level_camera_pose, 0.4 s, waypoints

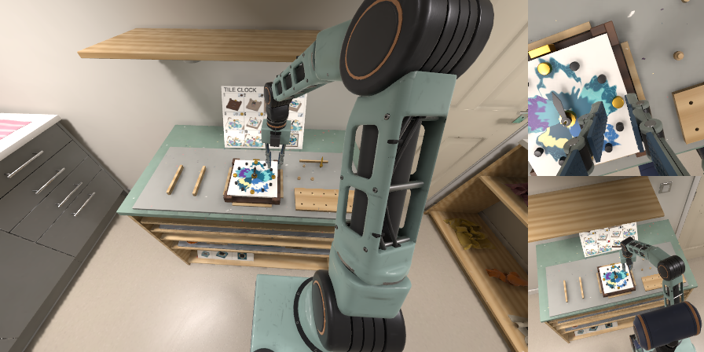R 42 507 502, 1 100 0, 99 -1 -12, 27. Base. Camera 1491, 0 76 65, 100 0 0
R511627375501600500599499488027 B500500500

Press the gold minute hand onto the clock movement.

R549627379500600499597500474027
